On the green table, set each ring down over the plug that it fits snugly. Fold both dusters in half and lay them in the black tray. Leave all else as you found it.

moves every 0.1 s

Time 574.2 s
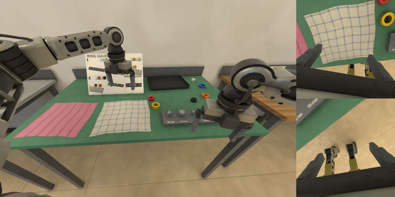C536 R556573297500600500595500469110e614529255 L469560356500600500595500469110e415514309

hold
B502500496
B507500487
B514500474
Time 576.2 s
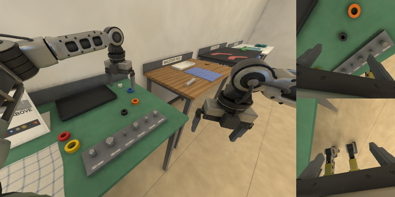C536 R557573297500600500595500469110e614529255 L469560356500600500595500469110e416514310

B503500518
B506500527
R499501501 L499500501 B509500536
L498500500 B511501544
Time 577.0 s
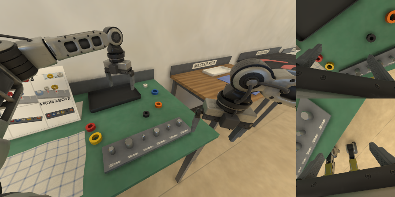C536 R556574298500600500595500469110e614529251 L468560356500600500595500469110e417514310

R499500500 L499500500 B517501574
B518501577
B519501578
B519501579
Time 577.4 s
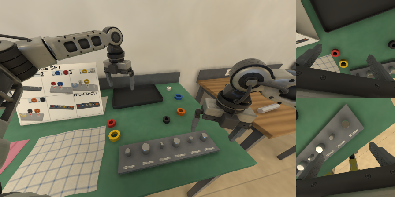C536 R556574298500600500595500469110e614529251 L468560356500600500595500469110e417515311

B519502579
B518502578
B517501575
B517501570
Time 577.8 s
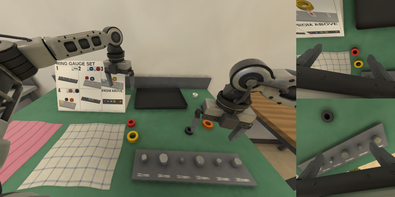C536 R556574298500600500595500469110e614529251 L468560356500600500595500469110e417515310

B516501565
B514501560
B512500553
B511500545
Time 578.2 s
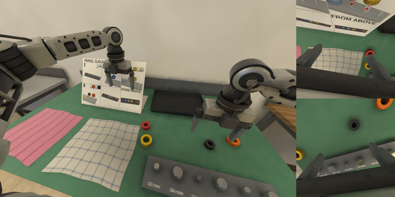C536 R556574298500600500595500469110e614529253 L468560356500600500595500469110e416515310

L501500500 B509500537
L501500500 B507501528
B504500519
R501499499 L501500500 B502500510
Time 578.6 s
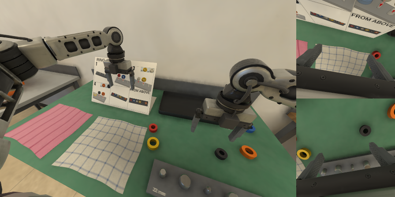C536 R556574298500600500595500469110e614529255 L469560356500600500595500469110e415514309

L502500500
hold
hold
R502500501500501500500 L502502498500500500494
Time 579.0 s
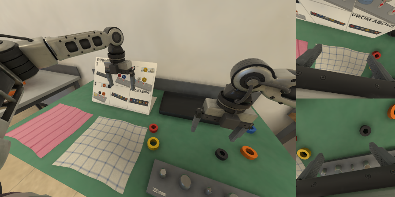C536 R556573297500600500595500469110e614529255 L469560356500600500595500469109e415515309

R513503505500507500500 L514509490500502500500
R528506511500513500493 L527518480500505500491
R542508516500520500500 L537525472500507500500
R552510520500526500493 L542530468500507500490
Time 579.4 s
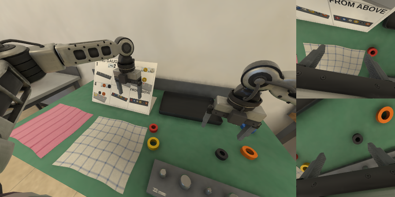C536 R571576303500600500585500447098e617530250 L482569347500600500592500462085e418517311

R556511522500528500500 L543531467500507500500e521506510
R557511522500527500496 L544531467500508500492e526507511
R557511522500528499500 L543532467500508499500e529510511
R557511523501528499495 L540535469499507499493e530512510
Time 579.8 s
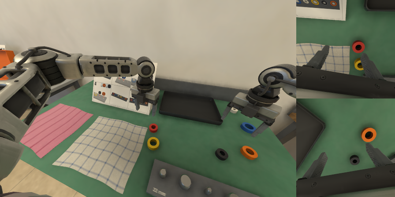C536 R596581312500600499555499416089e620532245 L501583332500600500587500451070e429520316

R557511523501528499500 L531537476499507500500
R556512522500528500495 L521535484500506500500
R555515523500527500500 L510521492
R551518522501526499500 L503506498500501499500
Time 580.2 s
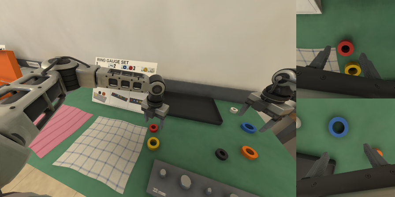C536 R621587322499600499516499401084e618534249 L508595326500600500584500446070e438526318

R537522515501522499500
R522523509501517499500
R510515505501509499500
R502505503500503499497
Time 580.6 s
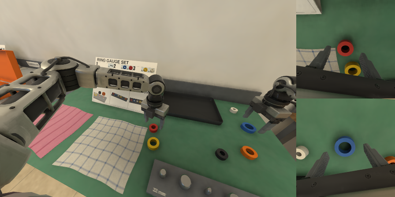C536 R630595325500600500495500400083e614537255 L508595326500600500584500445070e438527318

hold
hold
hold
hold
R500511501 L499512500
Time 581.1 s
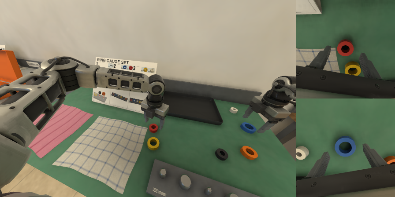C536 R630595325500600500494500400081e613537255 L508595326500600500584500445070e438526318

R500521501 L499522500
R500521500 L500521500
R500513500501499500460 L500513500500500500460
R500506500501499500460 L500506500500500500460
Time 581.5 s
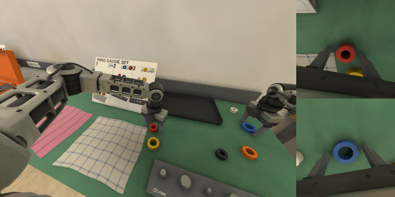C536 R630603325500600500495500400066e612540256 L508602326500600500584500445055e438531319

R500501500500500500460 L500502500500500500460
R500500500500500500490 L500501500500500500490
R500500500500500500490 L500501500500500500490
R500500500500500500490 L500501500500500500490
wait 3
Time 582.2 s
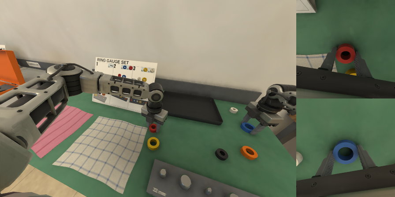C536 R630603325500600500495500400054e612541256 L508603326500600500584500445042e438531319

R499483499 L499485499
R495467497 L497469498e495483499
R481464488500501500500 L486462492e484478496
R466472478500502500500 L473465486
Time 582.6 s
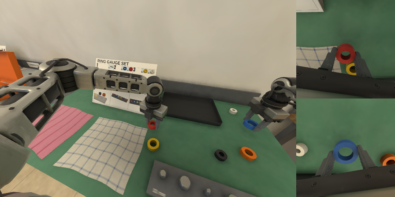C536 R626593323500600501494501400054e616537252 L506593324500600500584500445042e435526318

R456484470 L467477483
R450491467499502501500 L468490484
R447499465499502501500 L478499489
R446501465499502501500e508499482 L492500496
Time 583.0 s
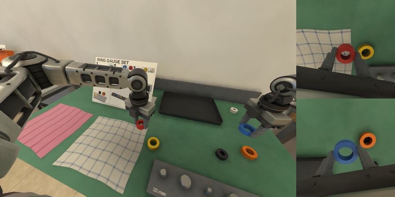C536 R605587310501600501492501400054e623535240 L493586318501600500584499445042e421522314

R446501464499502501500e505499488
R446500465499502501500e503500493
R446501465499502501500 L500501500
R446501465
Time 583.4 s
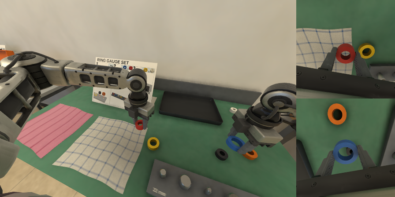C536 R581588294501600500489500401054e624535236 L493586318500600500584500445042e421522314

R446501464500502501500
R446501464
R446500465499502501500
R446500466
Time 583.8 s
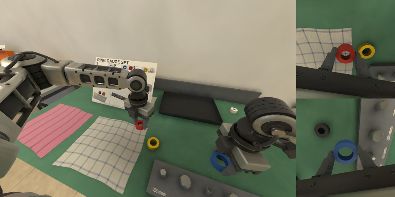C536 R558587279500600501486501401054e620537244 L493586318500600500584500445042e421523314

R453501469499501500500e478504535
R462502474500501500500e479501531
R477501485500501501500
hold
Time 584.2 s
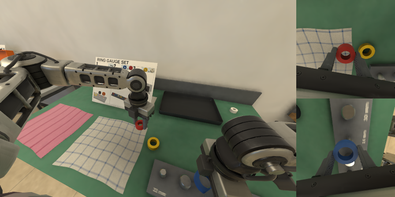C536 R541588268501600500485501401054e612538256 L493586318500600500584500445042e421522314

R499500500
hold
R499500500
R489502502
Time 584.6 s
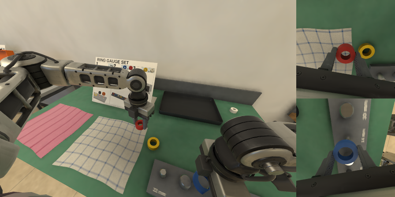C536 R540588268500600500484500401054e612538257 L493586318500600500584500445042e421522314

R477504504
R474504505
R478503504
R487505501
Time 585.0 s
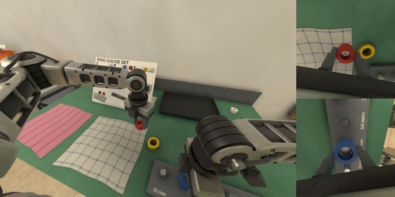C536 R530590270500600500485500401054e603540266 L493586318500600500584500445042e421522314

R495508500
R500512500
R500515500
R500516500
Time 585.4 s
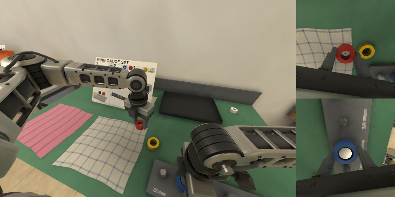C536 R530595270500600500485500401054e602543266 L493586318500600500584500445042e421522314

R500514500
R500509500
hold
hold
R500501500500500500515
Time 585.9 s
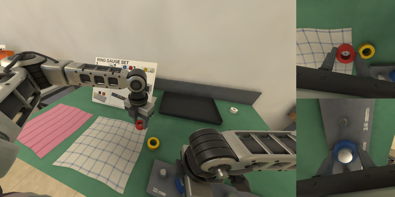C536 R530598270500600500485500401054e602545266 L493586318500600500584500445042e421522314

hold
hold
hold
R500499500
R501486501
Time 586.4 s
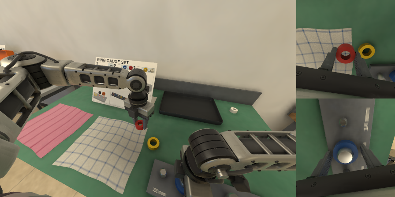C536 R530598270500600500485500401069e602545266 L493586318500600500584500445042e421522314

R503469502500499499500
R518471515499494497500
R536485531499489494500 L500500499
R547495540500487493500 L505500493500505500500
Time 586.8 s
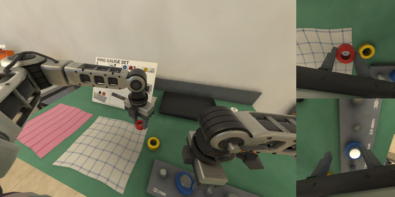C536 R538588277505600500493500400069e606538263 L493586318500600500584500445042e421522314

R549499542500486492497 L511500484500512500500
R550500543500486492500 L518501473500520500500
R550500543501486492500 L523501466500526500500e526496508
R550500543502486492500 L525501463500529500500
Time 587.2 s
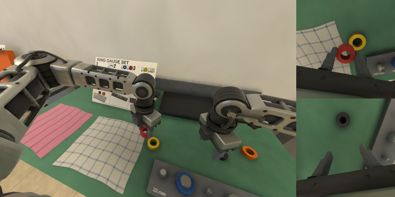C536 R560588295516599502514499401066e613534256 L500586307500600500565500424042e429522316

R549500543503486492500 L525501462500530500500
R549500543503486492500 L525501461500529500500
R550500543503486492500 L526501461500529500500
R550500543503485493500 L526502462499529500500
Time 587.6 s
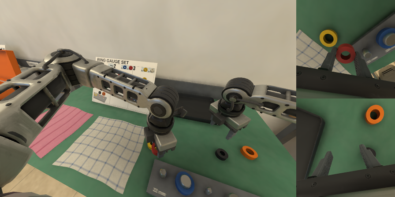C536 R582588314525596509535499406066e615532254 L511587290500600501525501403042e446522319

R550500543504485493497 L525502463499529500500
R549500543505486493500 L521501468500524499500
R549500544505486493500 L516501475500518499500e528497496
R549500544505485493500 L509501486499511500500e518498496
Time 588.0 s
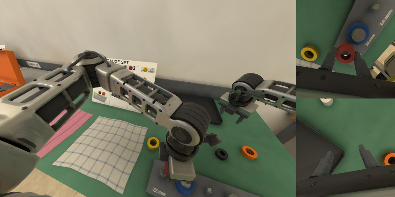C536 R604588333531593520554500416063e614532255 L520588276500600500488500401042e462522318

R548500543505485493500
R548502543506486494500 L500500500
R547503543506486494500
R539510536506487495500
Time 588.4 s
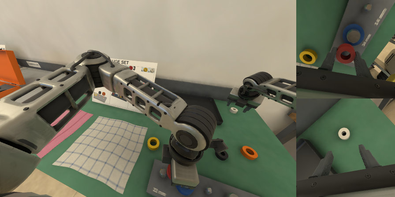C536 R626589351534588533571499429063e609534261 L521588274500600500485500401042e464522317

R528518527505489496500 L500500500
R516516516504494497500
hold
R499500502501499499500
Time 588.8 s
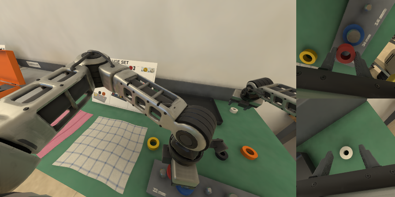C536 R635594358533585541577500437063e604538265 L521588274500600500485500401042e464522317

hold
hold
R499512500 L491502502
R498521500 L483504503
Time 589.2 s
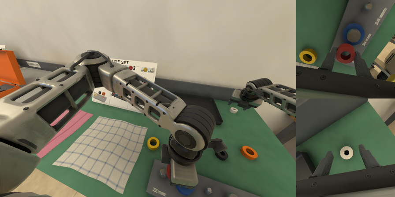C536 R634596358534585541578500437063e604539265 L519588275500600500485500401042e462522318

R498520500 L482504503
R499513500500500500460 L486503503
R500507500500500500460 L492505502
R500502501500500500460 L497509500
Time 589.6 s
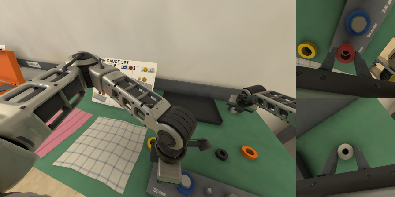C536 R634602358534585541578499437035e602542266 L514590276500600500485500401042e456523319

R500500500500500500490 L500513500
R500500500500500500490 L500516500
R500500500500500500490 L500516500
L500513500
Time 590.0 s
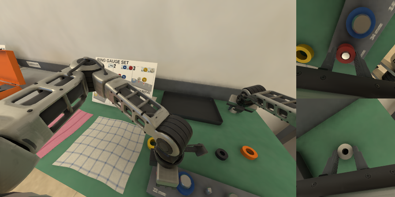C536 R634602358534585541578499437034e602542266 L513597276500600499485499401042e457527319

L500507500
hold
L500501500
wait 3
L500501500500501500515
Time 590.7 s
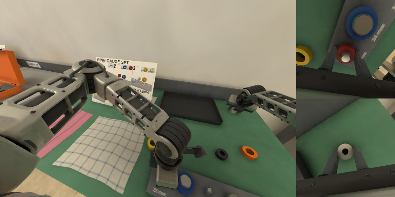C536 R634602358534585541578500437034e602542266 L513598276500600500485500401042e457528319

hold
hold
hold
R500492500 L500494500
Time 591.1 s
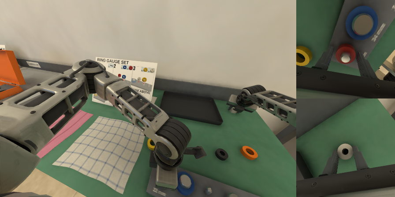C536 R634602358534585541578499437034e602542266 L513599276500600500484500401057e457528319

R500477500 L500483500
R500467500 L500475500
R500465499 L500473500
R500473499 L500479500501500500500
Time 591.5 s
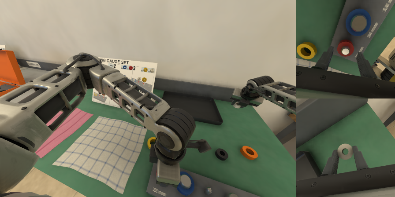C536 R634590358534585541578499437034e605536264 L513589276500600500484500401057e456523319

R500487500
R500498501
hold
L500500500
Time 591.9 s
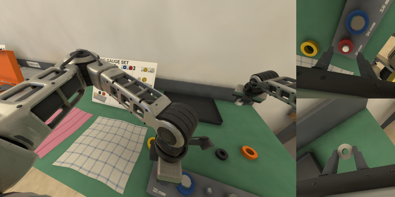C536 R634586358534585541578500437034e605534264 L513587276500600501484501401057e456522318

B499500496
B496500484
B493500467
R502500498 B490500452
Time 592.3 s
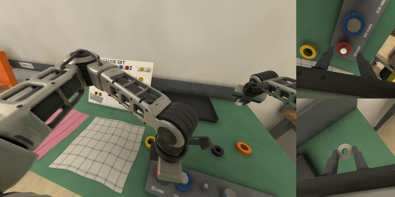C536 R634586358534585541578499437034e605534264 L513587276500600501484501401057e456522318

R502500498 B487501442
B485501436
R500499499 L500500499 B485501435
B487501439
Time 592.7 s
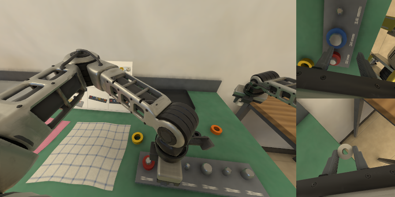C536 R634586358534585541578500437034e606535264 L513587276500600501484501401057e456522318

B489501448
R499500501 B492500461
R499500501 B495500477
R499500502 L500500501
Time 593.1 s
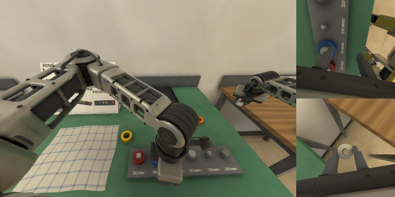C536 R634586358533585541578500437034e606535264 L513587276500600501484501401057e456522319

R498500502500500500500 L499500501
hold
hold
hold
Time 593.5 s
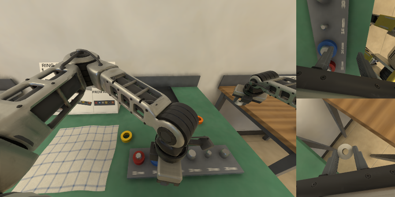C536 R634586358533585541578500437034e605535264 L513587276500600501484501401057e456522318

hold
R488500492500501500500 L490500510500500500503
R474500483500503500500 L478500522500500500508
R461500475500505500500 L466501533
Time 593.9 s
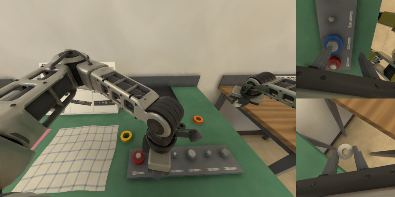C536 R626586353535585540576500435034e609534260 L507587282500600501484501401065e448522319

R452500469500506500500 L459501541500500500505
R449500467499506500500 L456501544
R448500466499506501500 L456502544500500500505
R448501466499506501500 L457505544e447504477
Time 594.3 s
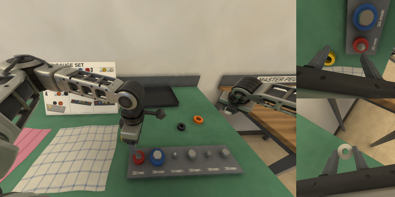C536 R604586339538585537570500429034e614532254 L488588302501600500484500401075e420524313

R448501466499507500500 L459509541500500501503e455505477
R448501466500507500500 L469515531e471507483
R448501467500506500500 L481520520e485507491
R448501467499506500500 L492514510
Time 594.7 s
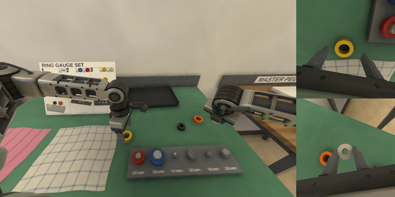C536 R581587324542584534563500422034e612532257 L476595314500600500484500401078e406527306

R447501466499506500500
R447501466499506501500e477503523
R447500466499507501500e471488528 L500499500
R447500466499507500500e463471530
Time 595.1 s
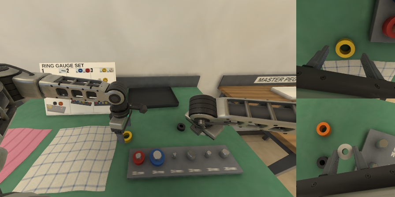C536 R558587310544585529555500417034e602531267 L476595314500600500484500401078e405528306

R447500466500506500500e455464529
R448501466500506500500e447465526
R450501467499506500500e445470521
R458500473499505500500e450476514
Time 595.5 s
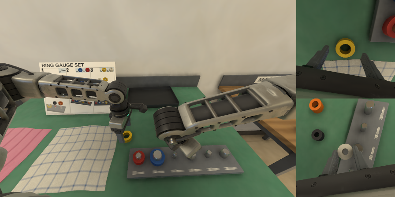C536 R536587296547584526548500412034e580516279 L476595314500600500484500401078e406527305

R468500479499504500500e462488509
R483500488e480496504
R494500497500501501500
R499500500
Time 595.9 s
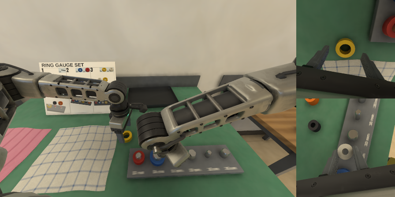C536 R529587292547585524545500411034e570513281 L476595314500600500484500401078e405527305

hold
L500502500
R497502499 L500511500
R494504497 L499520501
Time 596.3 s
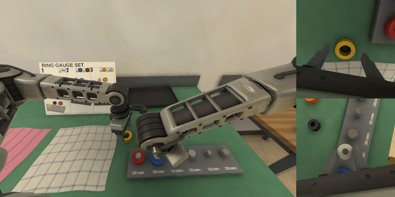C536 R528587291547585524545500411034e570513281 L476598314500600500484500401078e406528306

R494505497 L499520501
R495504498 L500513500500500500460
R497506499 L500506500500500500460
R499509499 L500502500500500499460
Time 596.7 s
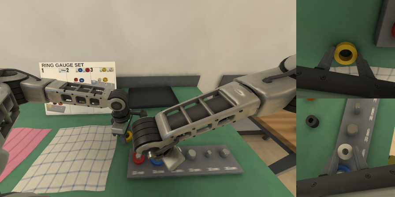C536 R527590290547585524545500411034e567515282 L476603314500600500484500401050e406531306

R500513500 L500501500500500500490
R500516501 L500501500500500500490
R501515500 L500501500500500500490
R501513500
